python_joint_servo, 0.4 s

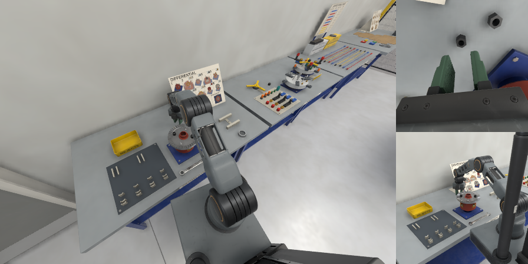R joints -2 56 67 0 57 47, 644 15 916, 1 0 -100, -71 -70 0, 28. Torso joints 541. Base. Camera 10 137 1564, 58 -25 -77, -39 -92 0
arm.servo_j([-0.027, 0.970, 1.161, -0.005, 1.001, 0.821])
arm.gripper.move(0.028)
torso.move(0.541)
base.move(0.000, 0.000, 0.000)

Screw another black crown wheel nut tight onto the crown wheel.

arm.servo_j([-0.014, 1.012, 1.124, -0.005, 0.996, 0.816])
